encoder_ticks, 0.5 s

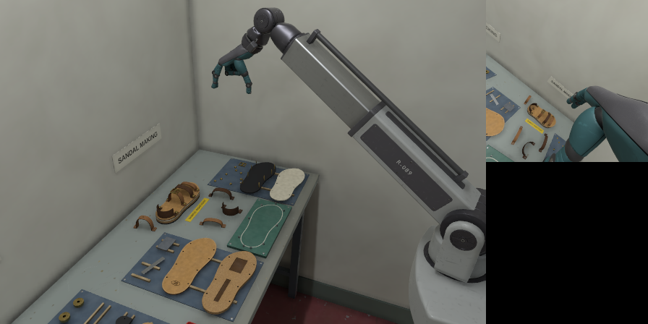R joints 14 123 249 9 -87 -12, 753 -132 1342, 0 0 -100, 100 0 0, 93, tips 15 -10 122, 24 103 119, 6 105 123, -9 32 78, -18 32 71. Torso joints 646. Base. Camera 262 911 1758, 34 -79 -51, -92 -40 0
2208,3447,249,2146,1059,1914,93,15,-10,122,24,103,119,6,105,123,-9,32,78,-18,32,71,646,0,0,2048

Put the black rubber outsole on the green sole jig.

2296,3343,229,2197,1149,1818,93,15,-10,122,23,103,119,6,105,123,-9,32,78,-17,32,71,646,0,0,2048
